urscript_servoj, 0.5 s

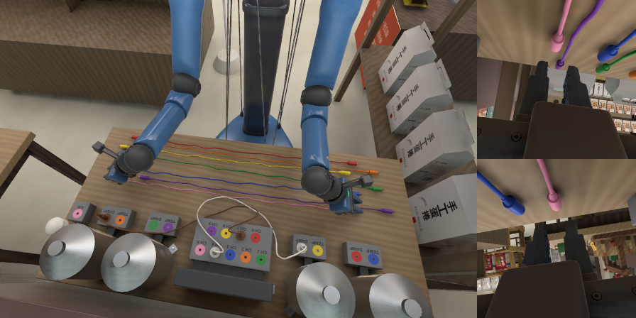R joints 8 22 80 -47 -92 -104, 560 -451 851, -1 -74 -67, 100 -1 0, 20. L joints -2 21 81 -49 -100 -98, 562 362 851, 0 74 -67, -100 0 1, 20. Torso joints 632. Base. Camera 818 39 1541, -47 -8 -88, -14 99 -2
servoj([0.1436, 0.3769, 1.3982, -0.8290, -1.6080, -1.8136]) # right
rq_move(200) # right
servoj([-0.0402, 0.3648, 1.4153, -0.8543, -1.7408, -1.7099]) # left
rq_move(200) # left
set_torso([0.632])
set_base([0.000, 0.000, 0.0000])

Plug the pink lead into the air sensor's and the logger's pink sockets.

servoj([0.1429, 0.3807, 1.3009, -0.8279, -1.5423, -1.7465]) # right
servoj([-0.0404, 0.3767, 1.3103, -0.8406, -1.6739, -1.6324]) # left
